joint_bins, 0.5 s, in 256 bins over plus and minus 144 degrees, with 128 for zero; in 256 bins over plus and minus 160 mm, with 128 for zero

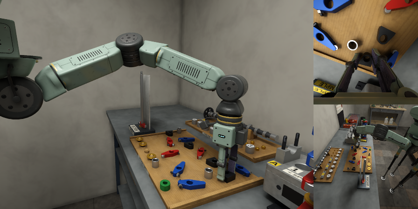R joints 13 115 117 84 60 69 -172, 602 -442 36, 0 0 -100, 100 -4 0, 32. Torso joints 617. Base. Camera 138 -583 327, 73 65 -21, 66 -75 0

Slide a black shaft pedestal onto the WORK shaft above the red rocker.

123 128 115 127 131 140 138 58 129 128 128 128
